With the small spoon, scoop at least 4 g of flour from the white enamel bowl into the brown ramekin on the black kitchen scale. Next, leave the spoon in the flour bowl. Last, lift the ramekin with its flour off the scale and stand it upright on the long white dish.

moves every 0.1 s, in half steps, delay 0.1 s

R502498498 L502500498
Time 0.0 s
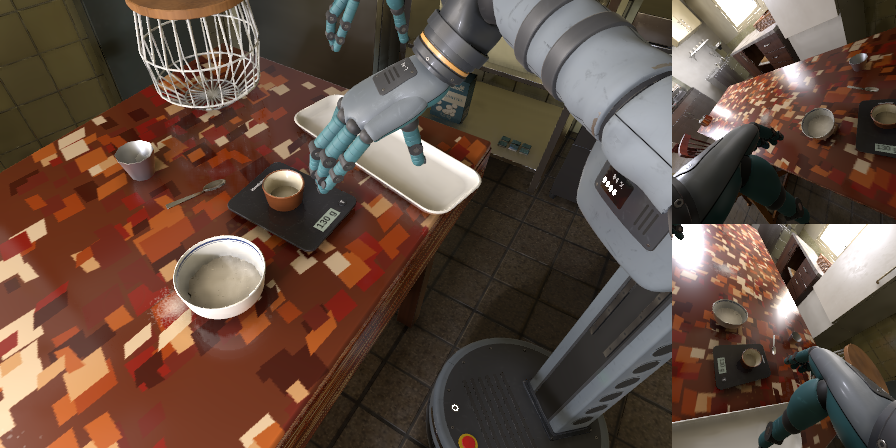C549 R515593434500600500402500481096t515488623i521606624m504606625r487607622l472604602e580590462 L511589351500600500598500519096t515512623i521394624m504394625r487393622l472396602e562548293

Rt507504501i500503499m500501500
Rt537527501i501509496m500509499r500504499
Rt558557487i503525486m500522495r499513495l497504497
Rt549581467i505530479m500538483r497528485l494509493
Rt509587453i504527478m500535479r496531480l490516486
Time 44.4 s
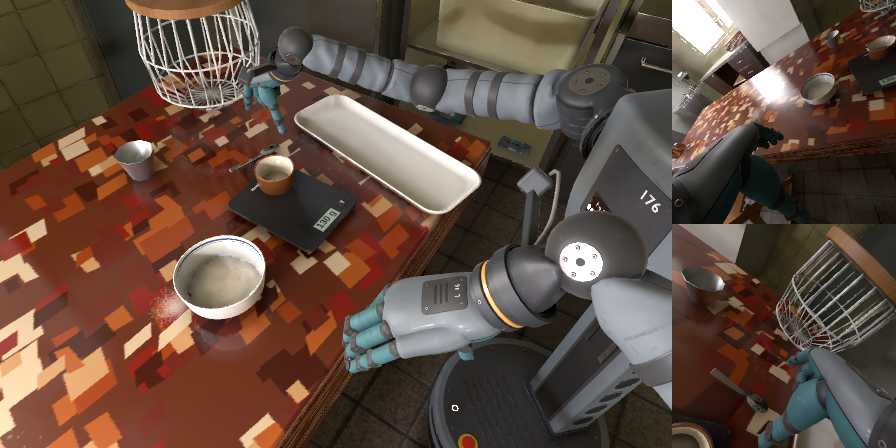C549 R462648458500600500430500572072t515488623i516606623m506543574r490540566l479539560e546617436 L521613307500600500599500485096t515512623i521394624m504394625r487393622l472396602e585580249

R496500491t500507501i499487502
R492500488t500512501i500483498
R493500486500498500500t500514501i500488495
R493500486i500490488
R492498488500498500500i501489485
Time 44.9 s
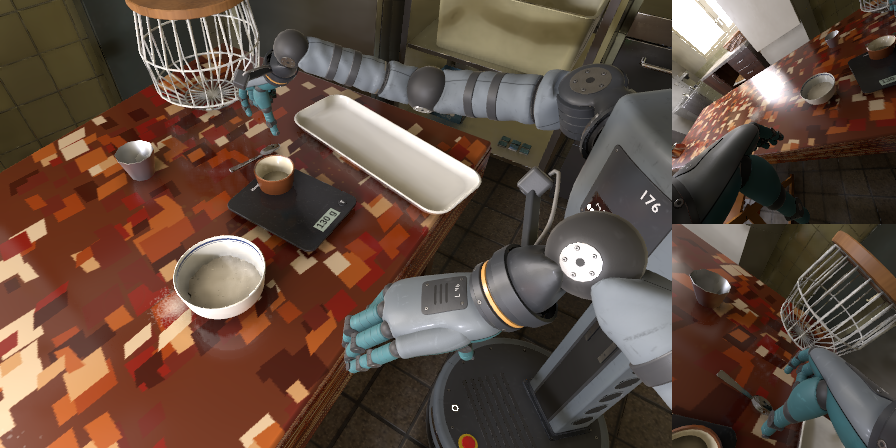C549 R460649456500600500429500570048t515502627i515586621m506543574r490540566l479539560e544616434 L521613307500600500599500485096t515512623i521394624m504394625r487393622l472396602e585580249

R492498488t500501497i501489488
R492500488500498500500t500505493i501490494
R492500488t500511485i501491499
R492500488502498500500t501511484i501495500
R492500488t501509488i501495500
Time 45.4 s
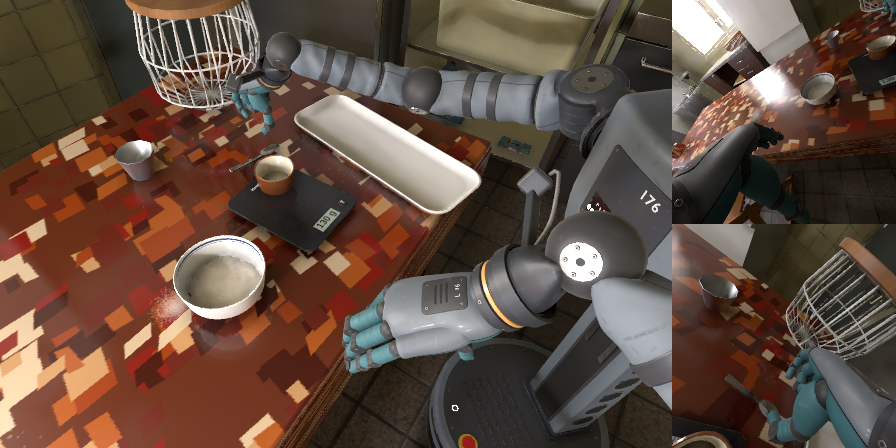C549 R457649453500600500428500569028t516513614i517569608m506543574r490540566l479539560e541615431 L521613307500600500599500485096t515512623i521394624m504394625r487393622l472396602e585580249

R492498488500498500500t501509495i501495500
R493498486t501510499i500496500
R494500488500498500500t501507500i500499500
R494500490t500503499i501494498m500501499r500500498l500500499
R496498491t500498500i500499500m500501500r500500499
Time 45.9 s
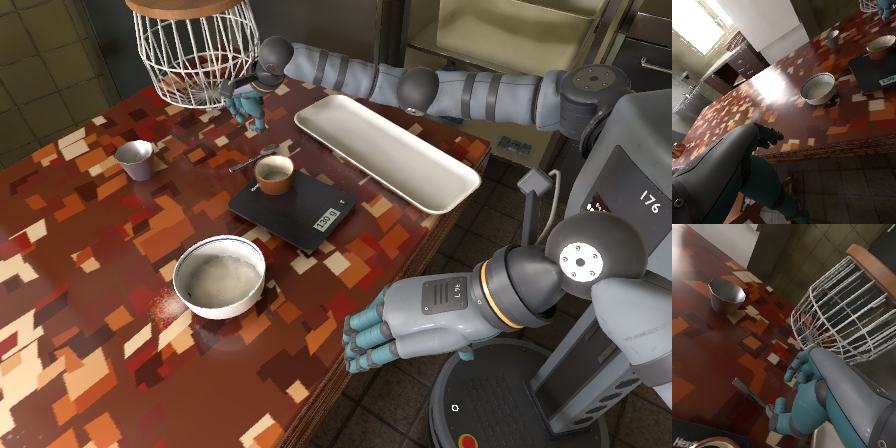C549 R454650450501600500427500568013t517526607i518565608m506543574r490540566l479539560e539613427 L521613307500600500599500485096t515512623i521394624m504394625r487393622l472396602e585580249

R499498494t500502500
Rt500504501r500500501
Rt501504500
Rt501505498i501494498m500500499r500501499l500500499
Rt500501500i500501500m500500501r500501500l500500501
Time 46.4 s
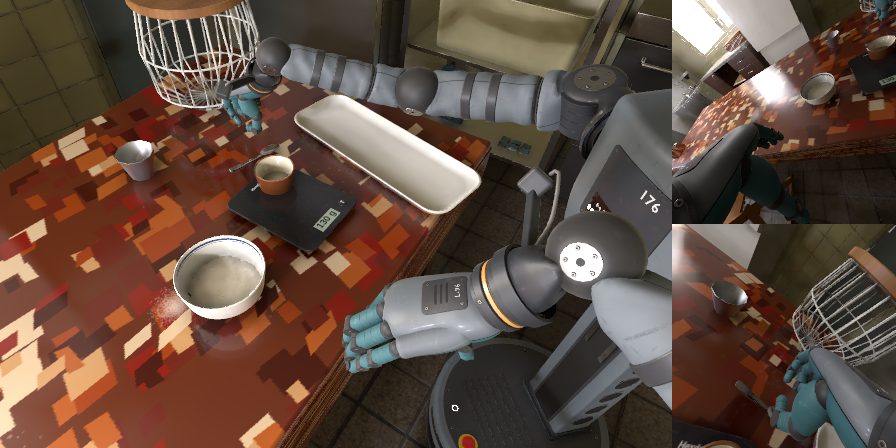C549 R453650450501600500427500568010t517529607i518564608m506544574r490540566l479539559e538612426 L521613307500600500599500485096t515512623i521394624m504394625r487393622l472396602e585580249

Ri500501500m500500501l500500501
R507498497i499503501r500500501
hold
hold
hold
R504502499 L502504498
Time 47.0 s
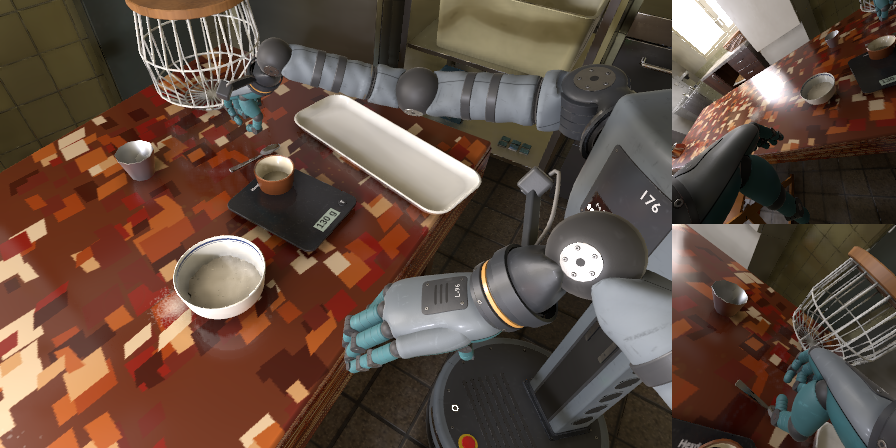C549 R453650449501600500426500568009t517530607i518564608m506544574r490540566l478539560e538612426 L521613307500600500599500485096t515512623i521394624m504394625r487393622l472396602e585580249

R504516499e498514498 L502518498e500514502
R504532499e498534498 L502534498e500532502
R504542499e498544498 L502542498e498544502
R503542497e497542495 L502544498e498544502
R504536499e497538495 L504538499e498540502
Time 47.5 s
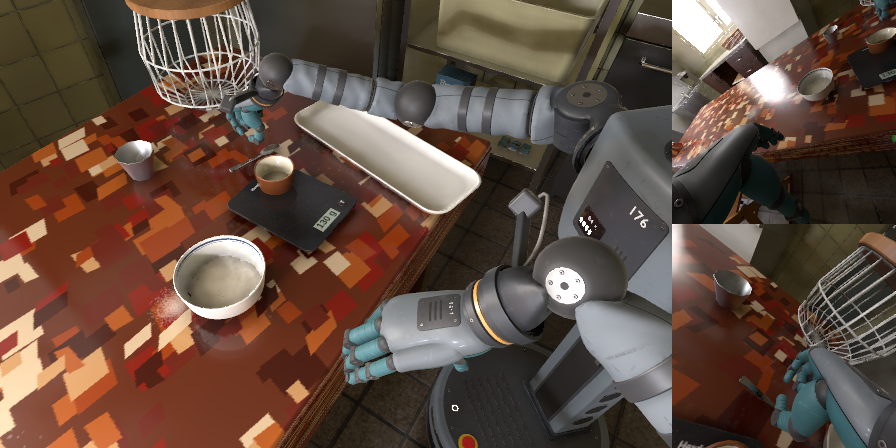C549 R453658449501600500426500568009t517530607i518564608m506544574r490540566l478539560e538619426 L521622307500600500599500485096t515512623i521394624m504394625r487393622l472396602e585586249

R504522499e497524495 L504524499e496528501
R504506499
hold
hold
hold
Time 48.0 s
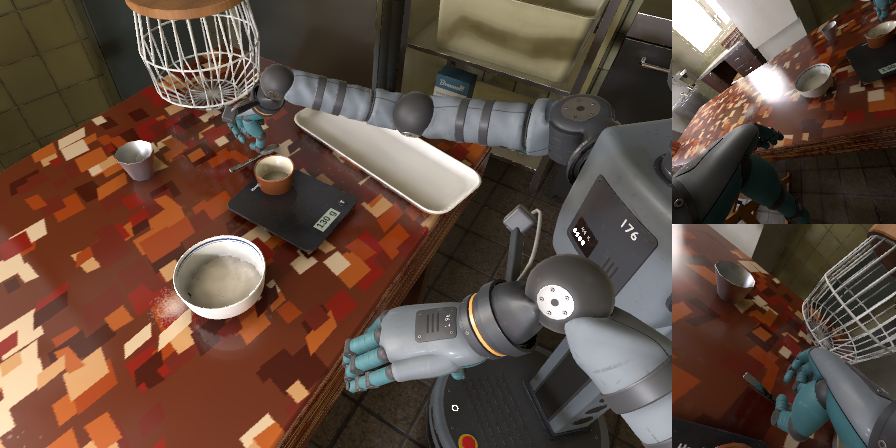C549 R453662450501600500427500568009t517530607i518564608m506544574r490540566l478539560e538624426 L521626307499600500599500485096t515512623i521394624m504394625r487393622l472396602e585591249

R505512497
R507524497500502502500
R506530499
R506528499
R506528499
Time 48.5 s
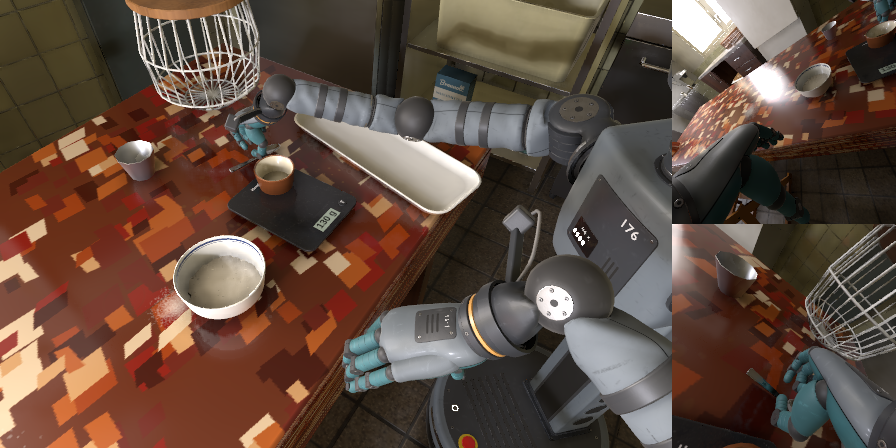C549 R454667450500600500427500568009t517530607i518564608m506544574r490540566l478539560e539627427 L521626307500600500599500485096t515512623i521394624m504394625r487393622l472396602e585591249

R504524499
R505520497
R505514497
R502506498
hold
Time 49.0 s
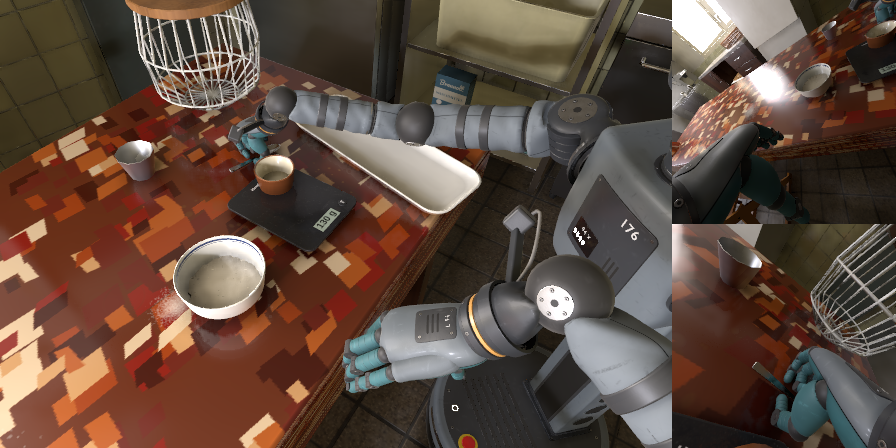C549 R454673449500600500427500568009t517530607i518564607m506544574r490540566l478539560e540630427 L522626307500600500599500485096t515512623i521394624m504394625r487393622l472396602e585591249

hold
Rt500503500i500498501 L500500500
R504504499t500505500i500496501
Ri500495500
Ri500495500
Ri500495500
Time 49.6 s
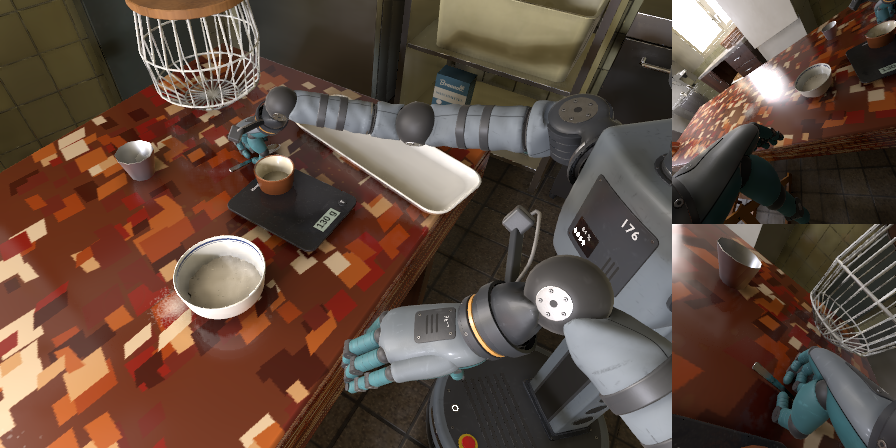C549 R454673450499600500427499568003t517534606i518561608m506544574r490540566l478539560e540630427 L521626307500600500599500485096t515512623i521394624m504394625r487393622l472396602e585591249

Rt500499500i500500501
Rt501500499i501498499m500500499r500500499l501500499
Rt501503497i501496497m500500497r500500497l501500497
Rt501506497i501494497
R505502497m500500497r500500497l501500497
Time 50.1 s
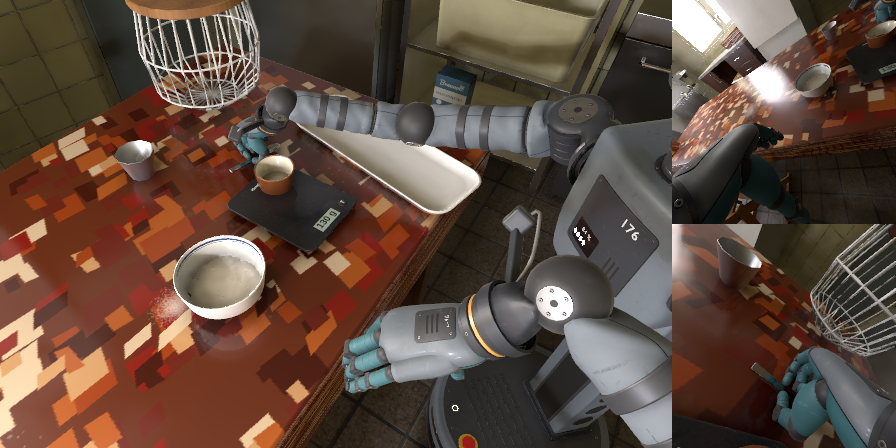C549 R454673450499600500427500569002t518534606i519558607m506544573r490540565l479539559e540630427 L521626307500600500599500485096t515512623i521394624m504394625r487393622l472396602e585591249

Rt501507497i501494498m500500497r500500497l501500497
Ri501493498m500500497r500500497
Rm500500497r500500497l500500498
Rm500500497r500500497l500500498
hold
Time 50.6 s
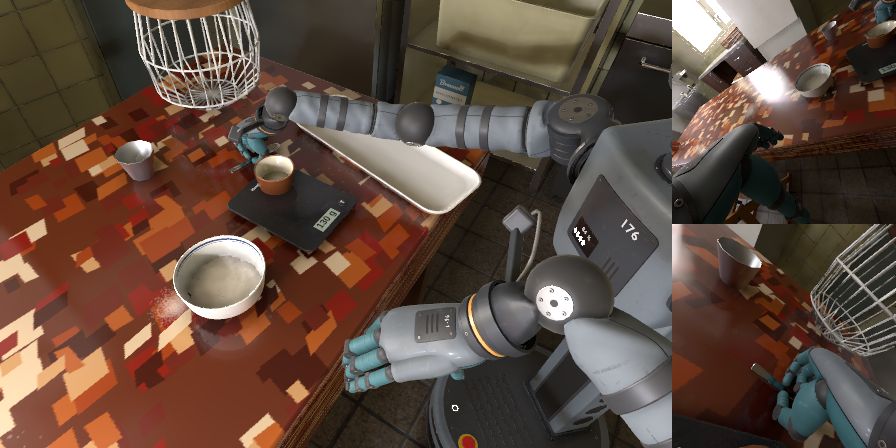C549 R454673450499600500427499569001t518534606i519558607m506544568r490540560l479539554e540630427 L521626307500600500599500485096t515512623i521394624m504394625r487393622l472396602e585591249

Rm500500497r500501498l500501498
hold
Rm500500497r499501498
hold
Rm500501499r500501499l500501499
R505496497
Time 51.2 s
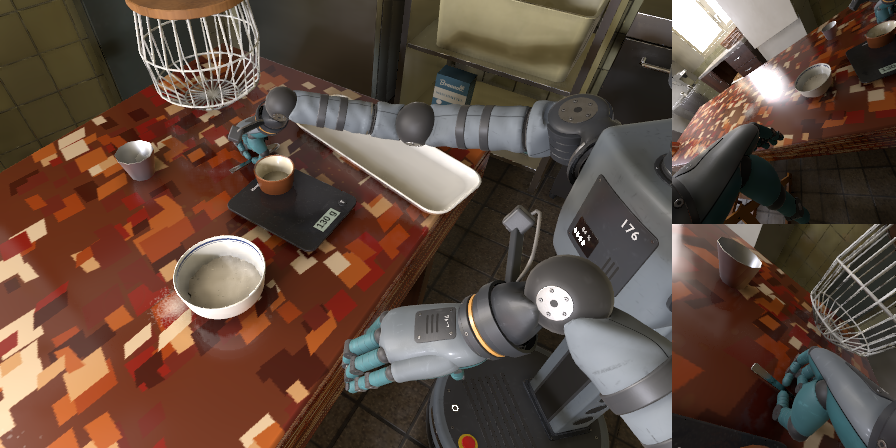C549 R454673450499600500427499568001t518534606i519558607m506544563r490541557l479540552e540630427 L521626307500600500599500485096t515512623i521394624m504394625r487393622l472396602e585591249

R505488497
R504482499r499501499l500501500
R504478499
R504476499
R505474497
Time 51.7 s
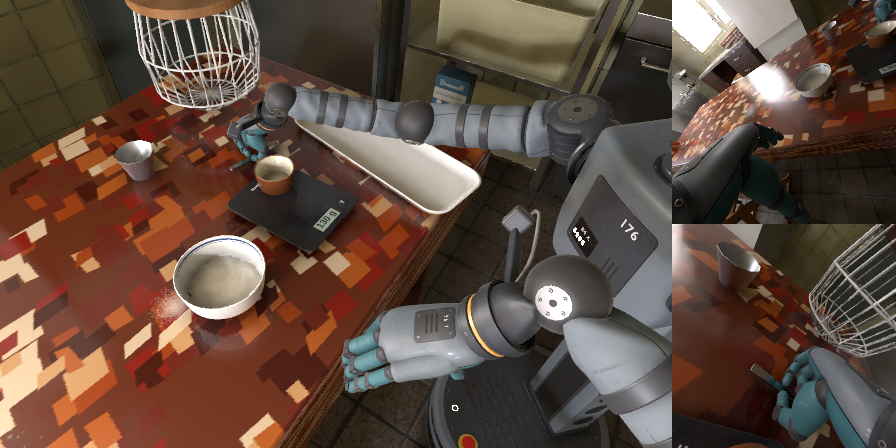C549 R454670449500600500427500568002t518534606i519557608m506545563r490542556l478542551e540629427 L521626307500600500599500485096t515512623i521394624m504394625r487393622l472396602e585591249

R505468495
R504460491500498502500
R504450482500496502500
R505444470500494502500
R504444456498490502500
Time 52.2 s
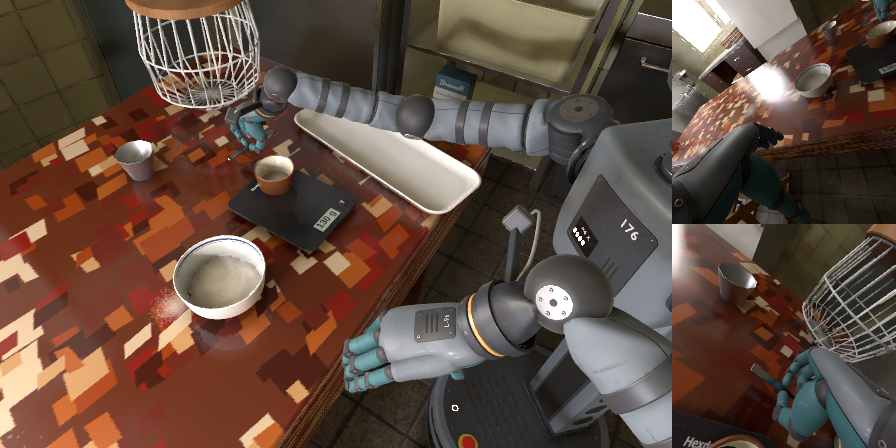C549 R454660448499600500426499567002t518534606i519557608m506545563r489542556l478542551e539627428 L521626307500600500599500485096t515512623i521394624m504394625r487393622l472396602e585591249

R504448444495486503500
R505456431493482505500
R506464426492480507500
R507470422490480508500
R506470417488478508500
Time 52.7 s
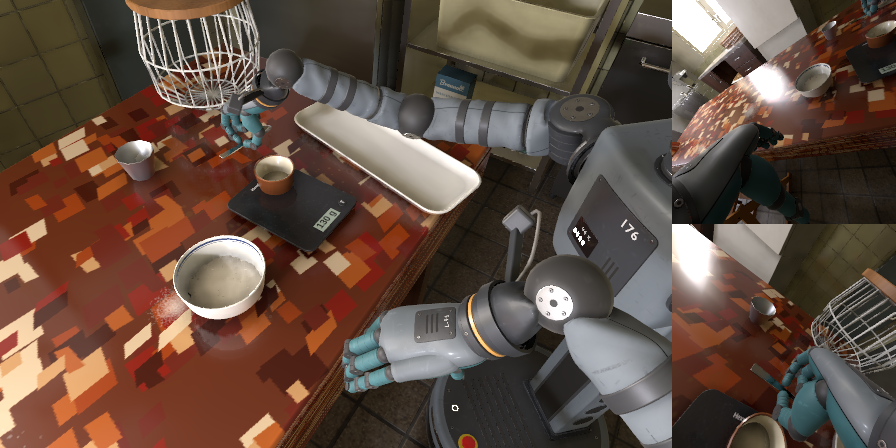C549 R454648431495600495417499556002t518534606i519557608m506545563r489542556l478542551e539626427 L521626307500600500599500485096t515512623i521394624m504394625r487393622l472396602e585591249

R507472415486476507500
R507472413484476509500e496504489
R509474412484476509500
R510476410482476508500
R508480408480474508500
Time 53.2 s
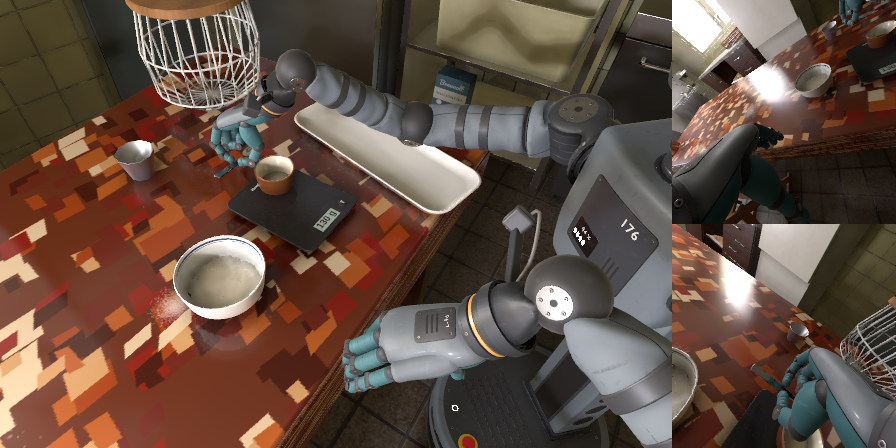C549 R456640407490598480407498537002t518534606i519557608m506545563r489542556l478542551e538629425 L521626307500600500599500485096t515512623i521394624m504394625r487393622l472396602e585591249

R509482406480472508500
R509486406478472505500
R509488406476472505500
R508492410477472503500
R507496411477474503500
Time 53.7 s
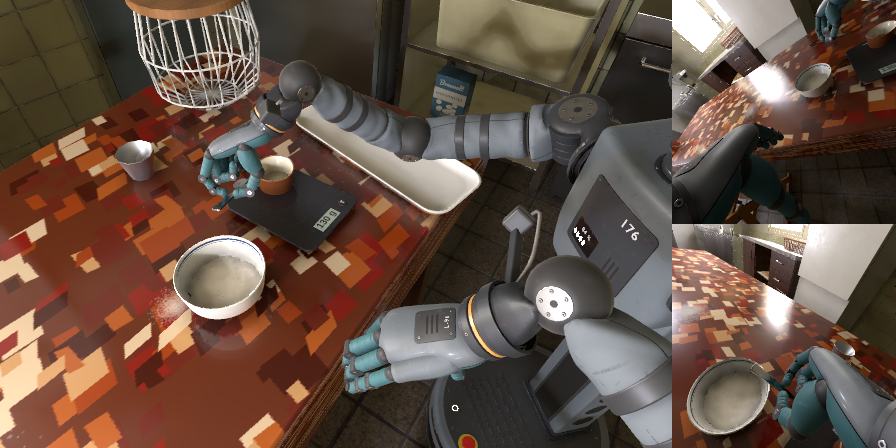C549 R458636380492591459401497512002t518534606i519557608m506545563r489542556l478542551e536632417 L521626307500600500599500485096t515512623i521394624m504394625r487393622l472396602e585591249

R507498415477474503500
R506502419479474502500
R503504421480476500500
R502506425482476498500
R503514431484478498500
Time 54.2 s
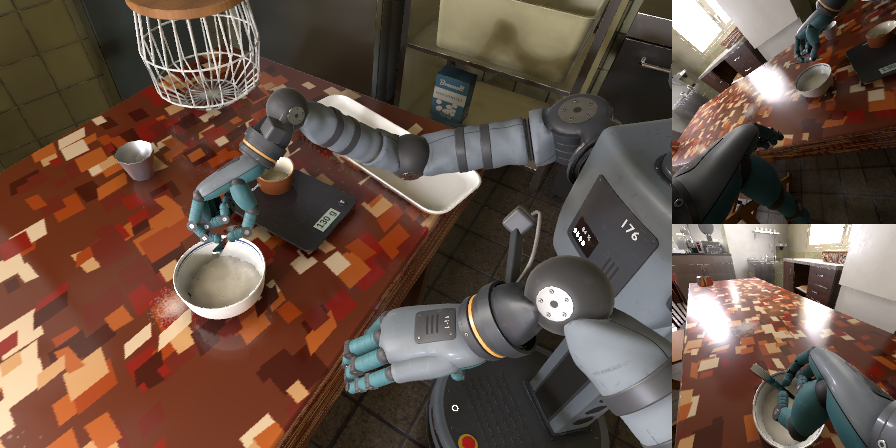C549 R459635356504580440401496488002t518534606i519557608m506545563r489542556l478542551e535634407 L521626307500600500599500485096t515512623i521394624m504394625r487393622l472396602e585591249

R504522437486480499500
R503526449488484499500
R502524462490488500500
R502514480
R503504495498498500500
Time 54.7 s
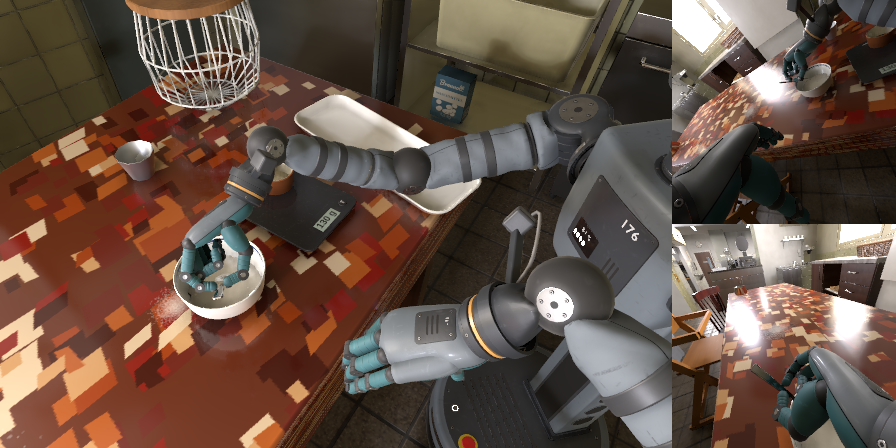C549 R460641340517572433404495471002t518534606i519557608m506545563r489542556l478542551e534634398 L521626307500600500599500485096t515512623i521394624m504394625r487393622l472396602e585591249

hold
hold
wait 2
R502500502
R501500504
R501498504t500507497i501493496r500501500
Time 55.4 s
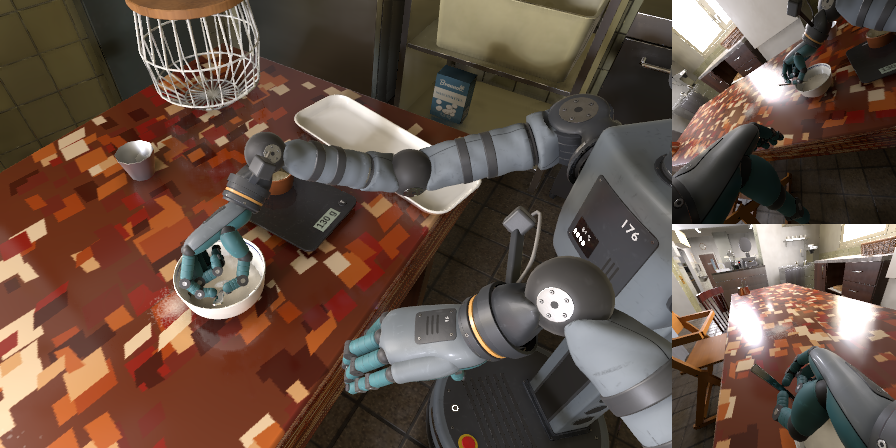C549 R460642339518571432405496470002t518534606i519557608m506545563r489542556l478542551e534633397 L521626307500600500599500485096t515512623i521394624m504394625r487393622l472396602e585591249

hold
hold
R503516505
R503534507498498502500
R500542510
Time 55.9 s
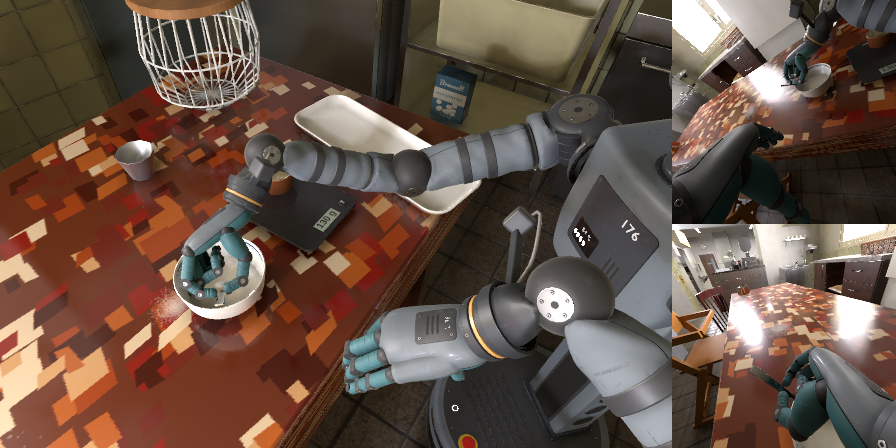C549 R459644340518571432405495470002t517534606i518557608m506545563r490543556l478542551e534634397 L521626307500600500599500485096t515512623i521394624m504394625r487393622l472396602e585591249

R497538516498498502500
R497532522500498502500
R496526526503500503500
R497522524506500501500
R499518522506500501500
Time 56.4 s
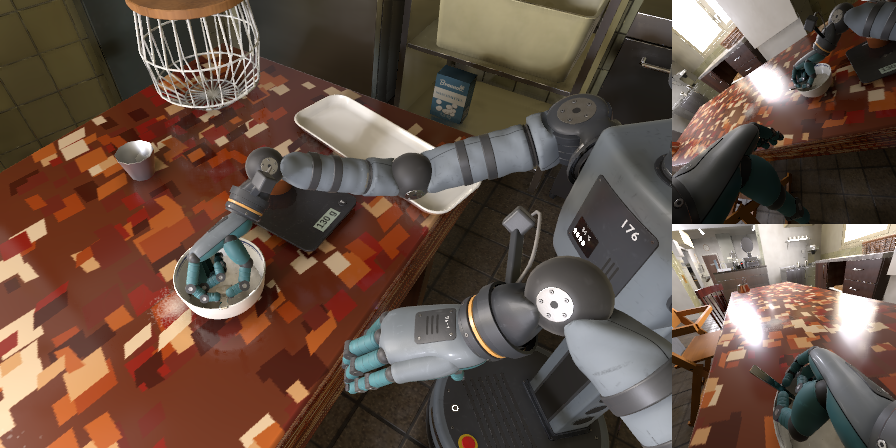C549 R458654345518572433405494469002t517534606i518557608m506545563r490543556l478542551e535637399 L521626307500600500599500485096t515512623i521394624m504394625r487393622l472396602e585591249

R500516518510500502500
R501516515514500503500
R500514510514500503500
R500512508513500505500
R503506505
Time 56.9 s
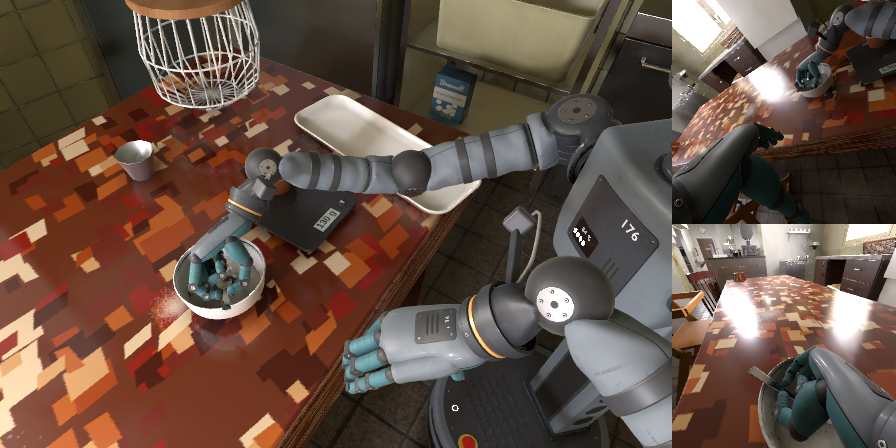C549 R456659349516579440405495468002t517534606i518557608m506545563r490543556l478542551e535636400 L521626307500600500599500485096t515512623i521394624m504394625r487393622l472396602e585591249

R503502503
hold
hold
hold
hold
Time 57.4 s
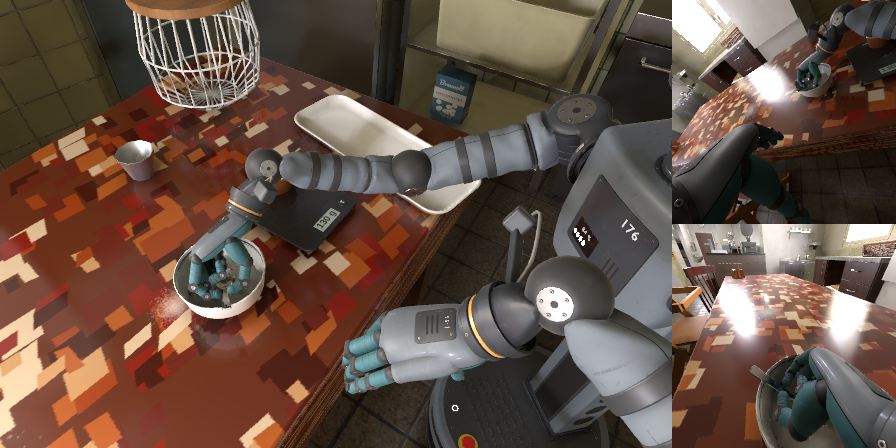C549 R456659350515580442405495468002t517534606i518557608m506545563r490543556l478542551e535637400 L521626307500600500599500485096t515512623i521394624m504394625r487393622l472396602e585591249

hold
Rt501506498i501494497
Rt500502499i500498499
Rt500499500i500501500
hold
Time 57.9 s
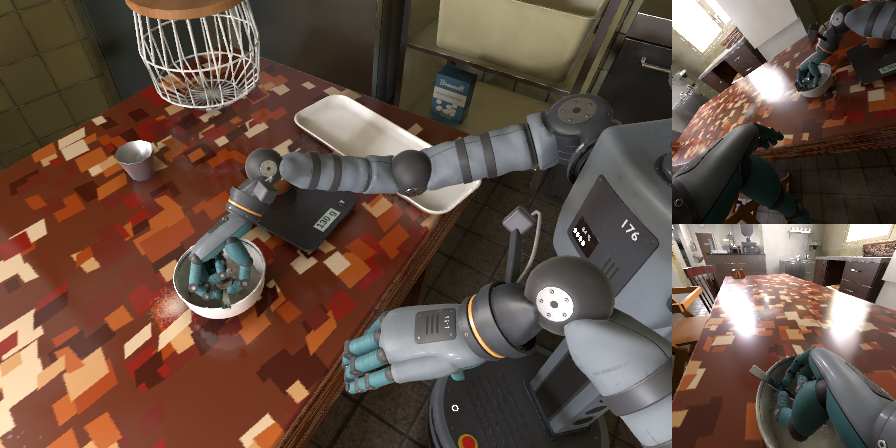C549 R456659350515580442405495468002t517534606i518557608m506545563r490543556l478542551e535637400 L521626307500600500599500485096t515512623i521394624m504394625r487393622l472396602e585591249

Rt500497500i500502500
Rt500496501i500503500
Rt500495500i499506500m500500501r500499501l500500501
Ri499506500m500499505r500498503l501498503
Rm500498507r501497504l500499503
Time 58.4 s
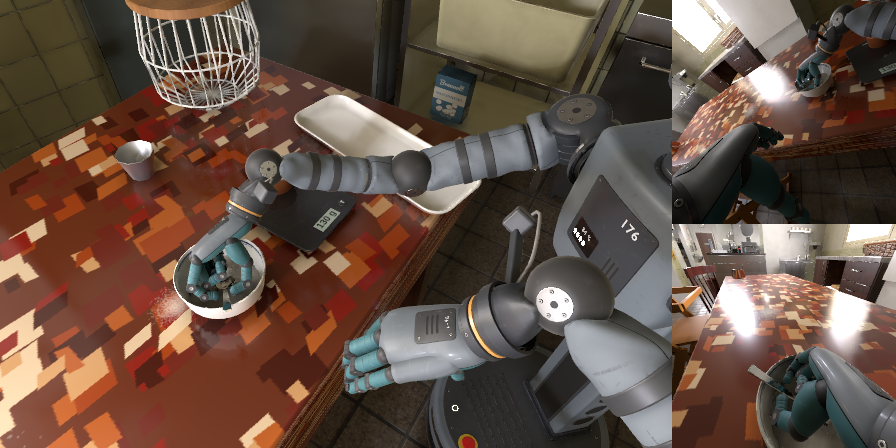C549 R456659350515580442405495468009t517529606i518563608m506545564r490542557l478542552e535637400 L521626307500600500599500485096t515512623i521394624m504394625r487393622l472396602e585591249

Rm500499507r500499506l501498505
Rm500500506r500499505
Rr500499503l500500503
R503498503r500500502l500500502
R502488511m500500501r500500502
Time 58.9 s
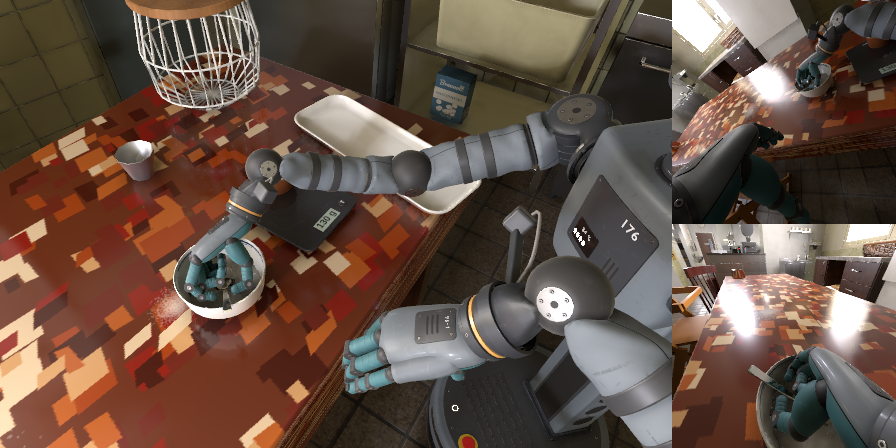C549 R456659350515580442405495468011t517528606i517566608m506543573r490540564l478540557e535637400 L521626307500600500599500485096t515512623i521394624m504394625r487393622l472396602e585591249

R500474518
R498466520500502498500l501500501
R498464518503504497500r500500501
R501464515503508495500
R501464513503510495500
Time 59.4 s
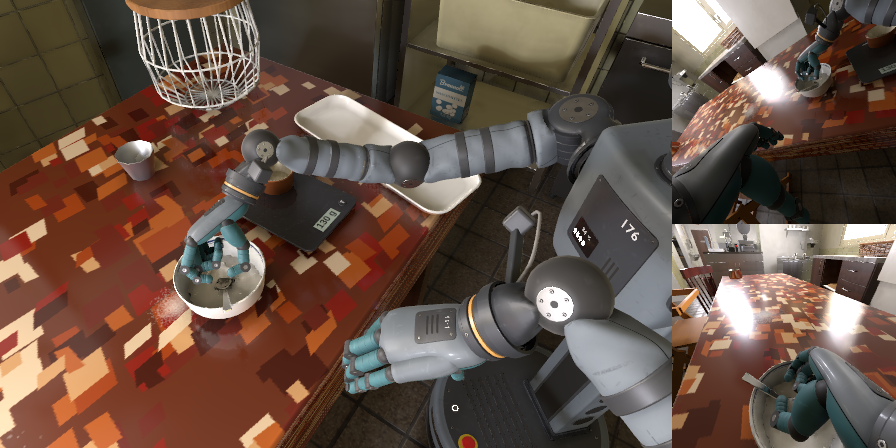C549 R455652354515581443405497470011t517528606i517566608m506543574r490540566l479539559e534633402 L521626307500600500599500485096t515512623i521394624m504394625r487393622l472396602e585591249

R503476507503506497500
hold
hold
R504500501
hold
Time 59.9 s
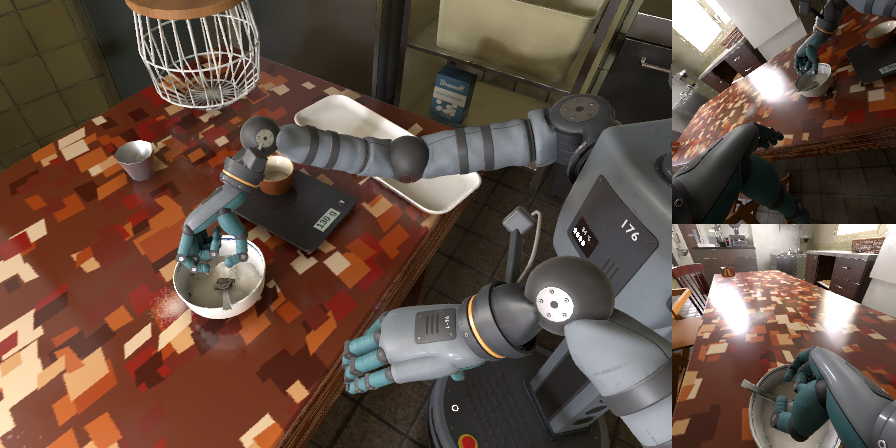C549 R455648355515581443404500474011t517528606i517566608m506543574r490540566l479539559e533630402 L521626307500600500599500485096t515512623i521394624m504394625r487393622l472396602e585591249

R504498501
R504498499
hold
hold
R504500501
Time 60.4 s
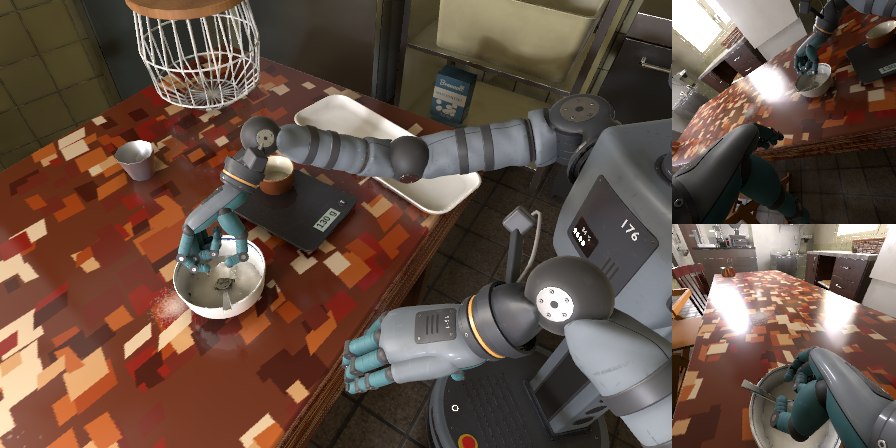C549 R455648355515581443404500473011t517528606i517566608m506543574r490540566l479539559e533630402 L521626307500600500599500485096t515512623i521394624m504394625r487393622l472396602e585591249

hold
hold
hold
hold
Rt500500501i500501501
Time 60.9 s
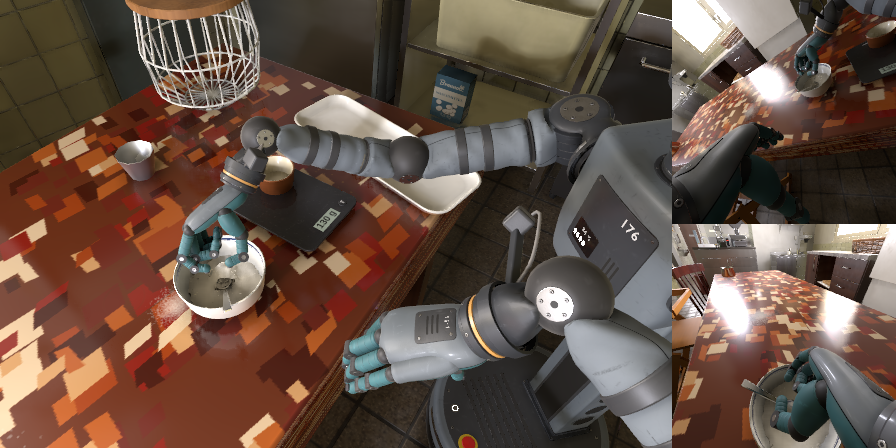C549 R455648355515581443404500473011t517528606i517566608m506543574r490540566l479539559e533631402 L521626307500600500599500485096t515512623i521394624m504394625r487393622l472396602e585591249

Rt501496506i499507509m500501509
Rt501484516i498520516m499507527
Rt499469517i504532515m499533546
Rt500469510i505527507m500556540
Rt498476501i505514501m501550522
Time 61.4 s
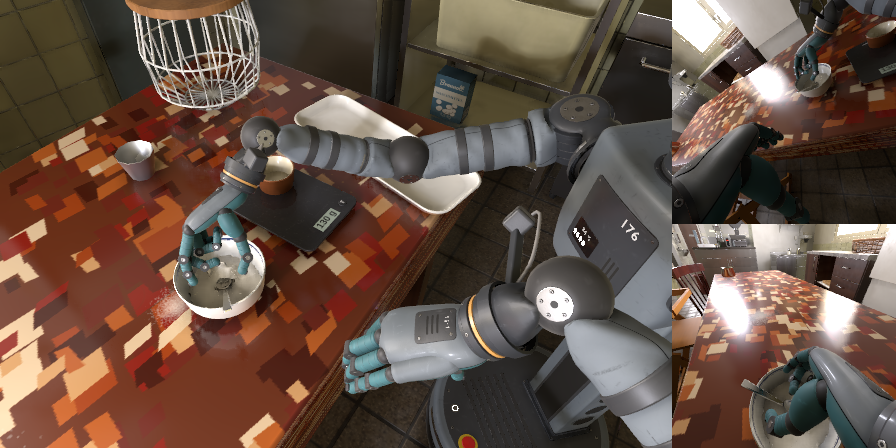C549 R455648355515581443404500473058t517505624i518595626m505561614r490540566l479539559e533631402 L521626307500600500599500485096t515512623i521394624m504394625r487393622l472396602e585591249

Rt498488498i504507498m501532504
Rm501514500
Rm500506499
hold
hold
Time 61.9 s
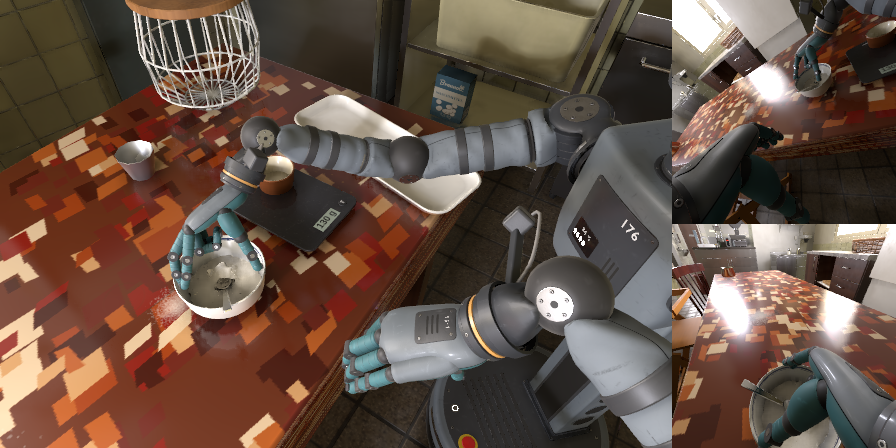C549 R455648355515581443404500473096t515488623i523602626m506606625r490540566l479539559e533631402 L521626307500600500599500485096t515512623i521394624m504394625r487393622l472396602e585591249

hold
hold
hold
hold
hold
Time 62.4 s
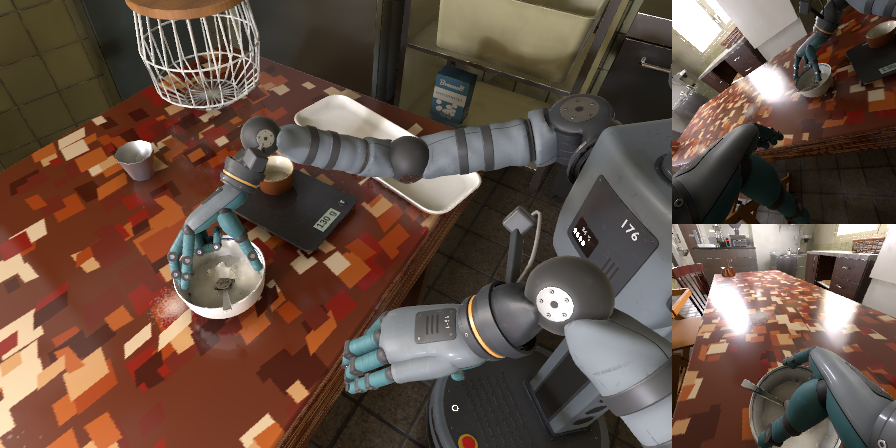C549 R455648355515581443404500473096t515488623i523602626m506606625r490540566l479539559e533631402 L521626307500600500599500485096t515512623i521394624m504394625r487393622l472396602e585591249

hold
hold
hold
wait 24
R504500499t500509502i500498500m500495501
R504502499t500515502i500493500m500489501
